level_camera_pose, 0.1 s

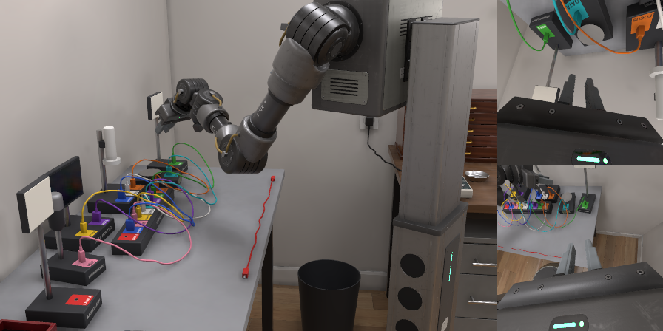R 87 284 1897, -69 71 -15, -21 0 98, 20. L -277 425 1701, -53 67 52, -70 -1 -71, 20. Base. Camera 625, 0 31 95, 100 2 0
R522571724431571485479500598020 L431606675447567552430499429020 B500500500

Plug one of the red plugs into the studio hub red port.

B500500560
